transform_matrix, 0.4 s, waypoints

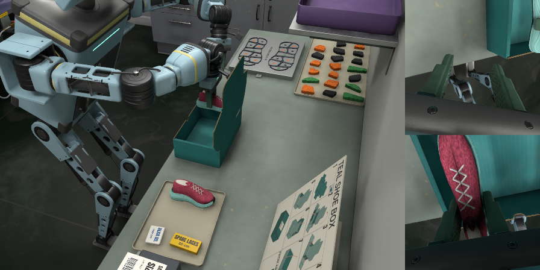R 511 70 929, 0 0 -100, -1 -100 0, 28. L 476 242 961, 8 -41 -91, -31 -88 37, 50. Base. Camera 904 -1005 1751, -28 70 -65, 94 35 -3
right matrix: 1.000 -0.012 -0.004 0.511 -0.012 -1.000 0.003 0.070 -0.004 -0.003 -1.000 0.929; gripper: 0.028
left matrix: 0.948 -0.306 0.085 0.476 -0.246 -0.876 -0.414 0.242 0.201 0.372 -0.906 0.961; gripper: 0.050
base: 0.000 0.000 0.000

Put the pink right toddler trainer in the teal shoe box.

right matrix: 1.000 -0.007 -0.004 0.511 -0.007 -1.000 0.002 0.070 -0.004 -0.002 -1.000 0.872; gripper: 0.025
left matrix: 0.948 -0.306 0.085 0.477 -0.246 -0.877 -0.414 0.242 0.201 0.371 -0.906 0.961
